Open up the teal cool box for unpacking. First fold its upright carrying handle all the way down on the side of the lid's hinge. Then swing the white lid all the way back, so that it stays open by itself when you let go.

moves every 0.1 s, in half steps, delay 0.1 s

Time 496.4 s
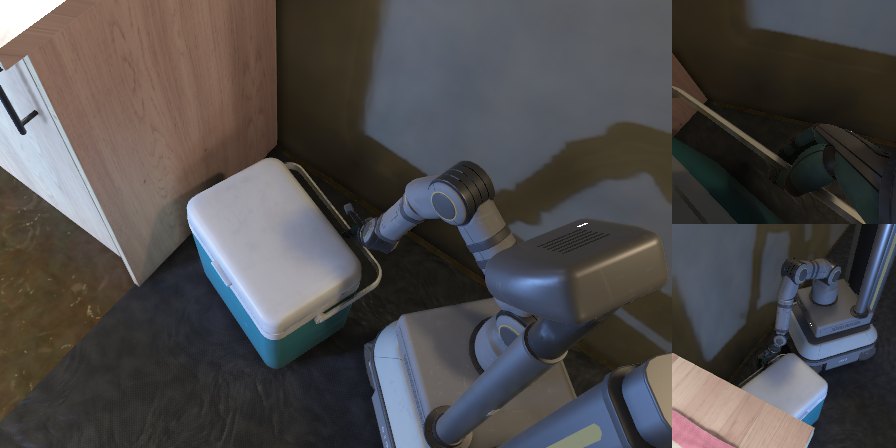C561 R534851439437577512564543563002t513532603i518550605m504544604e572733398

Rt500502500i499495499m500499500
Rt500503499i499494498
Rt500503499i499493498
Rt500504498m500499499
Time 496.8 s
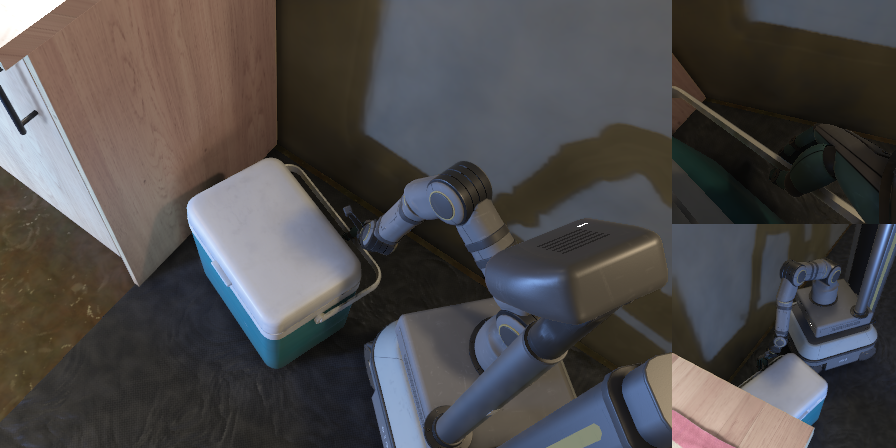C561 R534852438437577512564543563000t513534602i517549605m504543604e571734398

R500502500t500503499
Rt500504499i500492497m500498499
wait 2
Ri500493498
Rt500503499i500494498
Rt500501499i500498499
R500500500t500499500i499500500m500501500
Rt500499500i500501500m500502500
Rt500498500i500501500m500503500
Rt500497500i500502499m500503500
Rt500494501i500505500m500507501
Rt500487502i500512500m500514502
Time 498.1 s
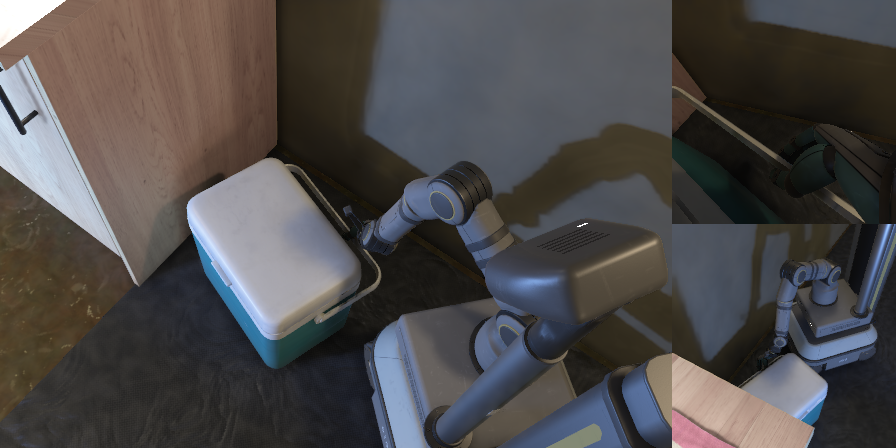C561 R534852438437577511564543563004t513532602i518552605m504545603e571733398

Rt500481502i500519500m500517502
Rt500478502i500518500m500522501
Rt500478500i500517499m500521500
Rt500483500i500512500m500519500
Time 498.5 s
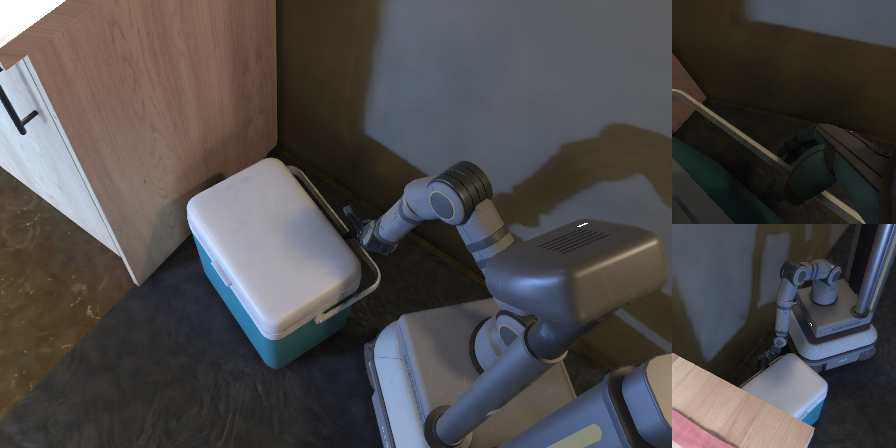C561 R534852439437577512564543563044t513512605i518571605m504566605e571733398

hold
hold
hold
hold
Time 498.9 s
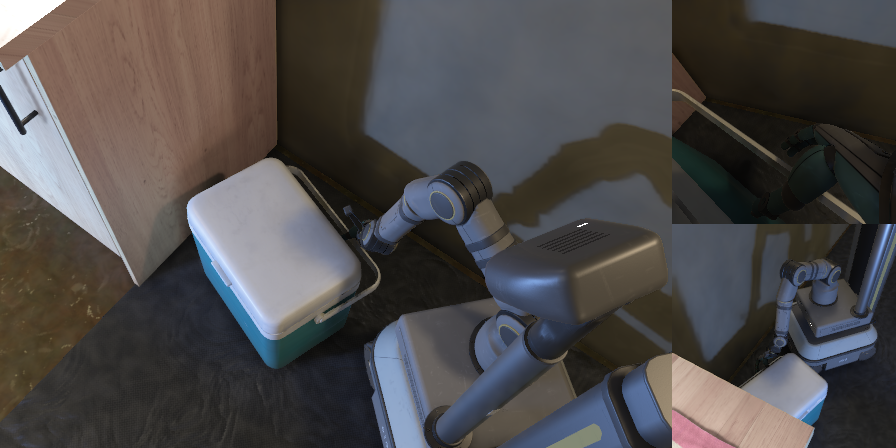C561 R534852439437577512564543563070t513498605i518581605m504581605e571733398

R500500500
R502496500
R502492502
R502484502
R504476502
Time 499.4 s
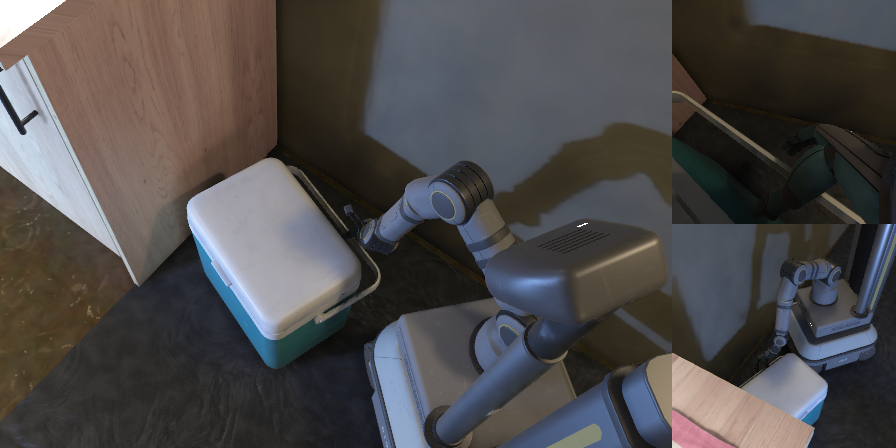C561 R534850439437577512564543563070t513498605i518581605m504581605e572732398

R506460501500502502500
R508444501501506506500
R508430497504514516500
R507422493505520524500
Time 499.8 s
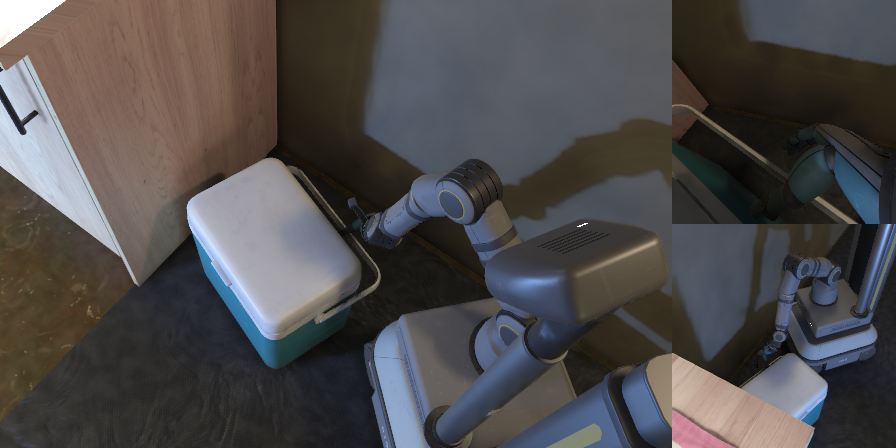C561 R536839439433573516565546560070t513498605i518581605m504581605e575724394

R503420488504526530500
R496420482504528534500
R485424478502528534500
R477428475500528534500
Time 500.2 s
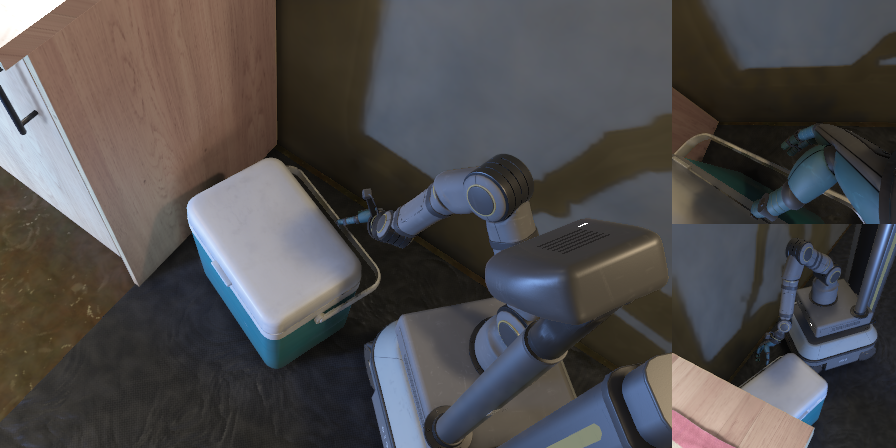C561 R535825436425559528564557552070t513498605i518581605m504581605e584715390

R468434472498530534500
R462438468498530534500
R456442467498530534500
R449446464496528533500
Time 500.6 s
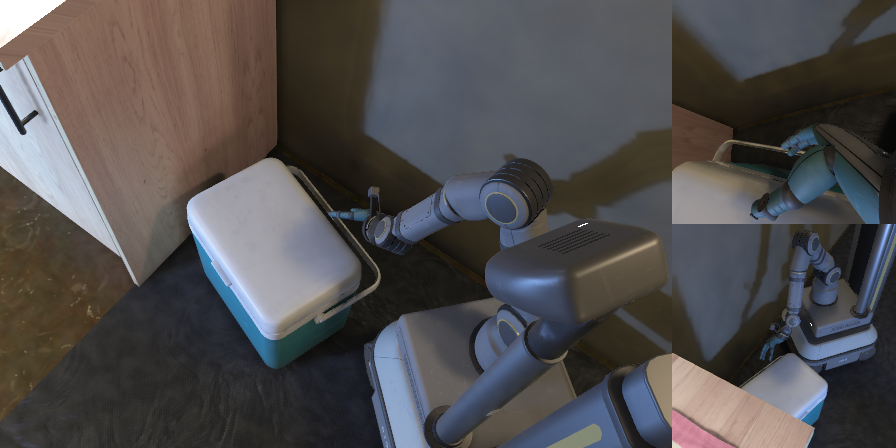C561 R528812431420543543559570540070t513498605i518581605m504581605e587709383

R443452460494528533500
R437456459494528533500
R433462458494530533500
R428464456492528533500
